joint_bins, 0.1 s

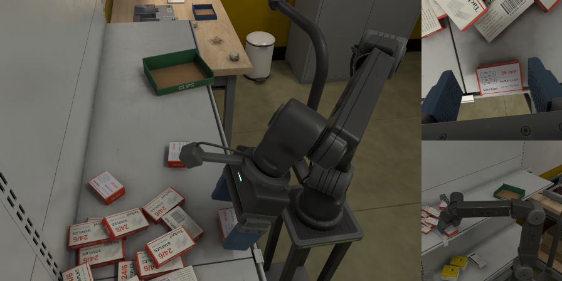R joints -49 -8 99 -17 74 -129, 303 203 44, 37 1 -93, 1 -100 0, 78. Camera 390 489 474, -13 -72 -68, -99 16 2

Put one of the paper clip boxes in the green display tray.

128 127 133 128 124 129 212
